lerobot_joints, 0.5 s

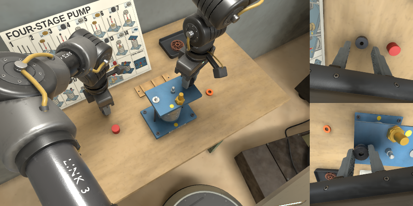R joints 108 6 -114 103 -64 12 -11, 480 -58 182, 0 0 -100, -30 95 0, 28. L joints 93 14 -126 73 -57 12 62, 601 190 51, 0 0 -100, -100 0 0, 44. Torso joints 789. Camera 200 243 739, 41 -27 -87, -50 -87 3
{"right_j1.pos": 107.9, "right_j2.pos": 6.2, "right_j3.pos": -114.5, "right_j4.pos": 103.5, "right_j5.pos": -64.2, "right_j6.pos": 12.3, "right_j7.pos": -11.5, "right_grip.pos": 26, "left_j1.pos": 92.7, "left_j2.pos": 14.1, "left_j3.pos": -125.7, "left_j4.pos": 73.1, "left_j5.pos": -56.6, "left_j6.pos": 12.1, "left_j7.pos": 61.7, "left_grip.pos": 40, "t1.pos": 788.7}

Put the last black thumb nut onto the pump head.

{"right_j1.pos": 105.0, "right_j2.pos": 7.1, "right_j3.pos": -109.7, "right_j4.pos": 102.9, "right_j5.pos": -69.5, "right_j6.pos": 10.6, "right_j7.pos": 49.0, "right_grip.pos": 17, "left_j1.pos": 92.9, "left_j2.pos": 14.2, "left_j3.pos": -125.6, "left_j4.pos": 73.4, "left_j5.pos": -56.7, "left_j6.pos": 12.1, "left_j7.pos": 61.8, "left_grip.pos": 40, "t1.pos": 787.2}
